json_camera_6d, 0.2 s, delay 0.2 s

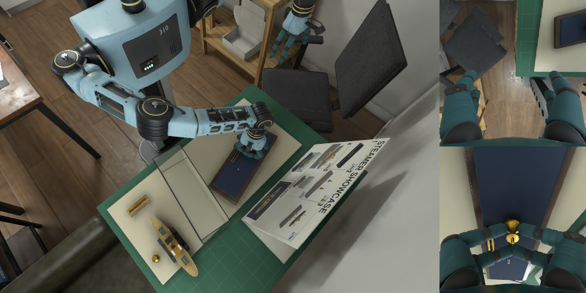R 112 24 910, -5 52 85, 89 41 -20, 13, tips 19 -15 108, 19 15 108, -19 5 107, -19 -5 107. L 242 -345 840, 0 44 90, -72 62 -30, 112, tips 19 66 131, 19 -66 131, -19 -66 131, -19 66 131. Base. Camera 1687, 0 -44 -90
{"right": {"position": [0.112, 0.024, 0.910], "rotation": [0.456, -0.750, 0.479, 0.889, 0.411, -0.202], "gripper": 0.013, "thumb": [0.019, -0.015, 0.108], "index": [0.019, 0.015, 0.108], "middle": [-0.019, 0.005, 0.107], "ring": [-0.019, -0.005, 0.107]}, "left": {"position": [0.242, -0.345, 0.840], "rotation": [0.692, 0.649, -0.318, -0.722, 0.621, -0.305], "gripper": 0.112, "thumb": [0.019, 0.066, 0.131], "index": [0.019, -0.066, 0.131], "middle": [-0.019, -0.066, 0.131], "ring": [-0.019, 0.066, 0.131]}, "base": [0.000, 0.000, 0.000]}

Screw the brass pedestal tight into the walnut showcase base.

{"right": {"position": [0.101, 0.011, 0.919], "rotation": [0.994, 0.049, 0.095, -0.002, 0.898, -0.440], "gripper": 0.000, "thumb": [0.019, -0.004, 0.100], "index": [0.019, -0.001, 0.097], "middle": [-0.019, -0.008, 0.095], "ring": [-0.019, 0.009, 0.095]}, "left": {"position": [0.242, -0.344, 0.840], "rotation": [0.692, 0.649, -0.317, -0.722, 0.621, -0.304], "gripper": 0.112, "thumb": [0.019, 0.066, 0.131], "index": [0.019, -0.066, 0.131], "middle": [-0.019, -0.066, 0.131], "ring": [-0.019, 0.066, 0.131]}, "base": [0.000, 0.000, 0.000]}
